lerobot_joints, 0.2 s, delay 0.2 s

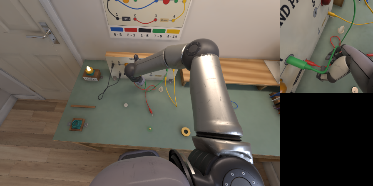R joints 104 14 43 88 84 53 24, 566 -51 79, 60 32 -73, -29 -76 -58, 12, tips 14 21 90, 15 54 91, 5 37 56, -8 34 51. Torso joints 825. Base. Head -8 60. Camera 118 -11 681, 50 -7 -87, -14 -99 0
{"j1.pos": 104.4, "j2.pos": 14.1, "j3.pos": 42.6, "j4.pos": 87.9, "j5.pos": 83.5, "j6.pos": 52.9, "j7.pos": 24.0, "grip.pos": 15, "thumb_x.pos": 14.1, "thumb_y.pos": 20.8, "thumb_z.pos": 89.7, "index_x.pos": 14.8, "index_y.pos": 54.2, "index_z.pos": 90.5, "middle_x.pos": 5.5, "middle_y.pos": 37.1, "middle_z.pos": 56.1, "ring_x.pos": -8.4, "ring_y.pos": 33.9, "ring_z.pos": 50.7, "t1.pos": 825.0, "forward.pos": 0.0, "left.pos": 0.0, "turn_left.pos": 0.0, "pan.pos": -8.3, "tilt.pos": 59.9}

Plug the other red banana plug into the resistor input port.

{"j1.pos": 110.5, "j2.pos": 15.0, "j3.pos": 43.9, "j4.pos": 97.2, "j5.pos": 87.6, "j6.pos": 61.0, "j7.pos": 43.3, "grip.pos": 25, "thumb_x.pos": 14.1, "thumb_y.pos": 16.7, "thumb_z.pos": 91.0, "index_x.pos": 13.8, "index_y.pos": 62.2, "index_z.pos": 91.6, "middle_x.pos": 5.5, "middle_y.pos": 37.1, "middle_z.pos": 61.2, "ring_x.pos": -8.4, "ring_y.pos": 34.1, "ring_z.pos": 55.6, "t1.pos": 824.9, "forward.pos": 0.0, "left.pos": 0.0, "turn_left.pos": 0.0, "pan.pos": -8.4, "tilt.pos": 59.9}
